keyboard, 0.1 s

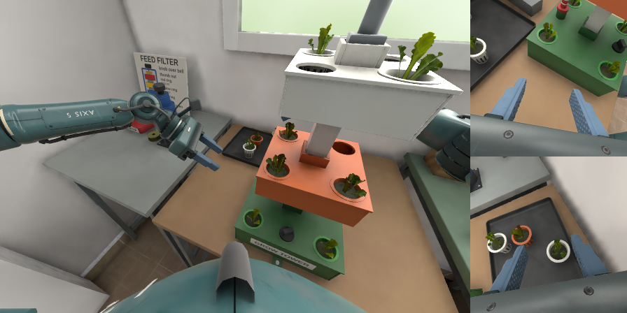R 207 303 576, -58 68 44, 60 0 80, 61. L -53 315 343, 72 69 -4, -6 0 -100, 61. Base. Head 0 42. Camera 466, 0 67 74, 100 0 0

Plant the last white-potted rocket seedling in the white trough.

B -2 0 0.6
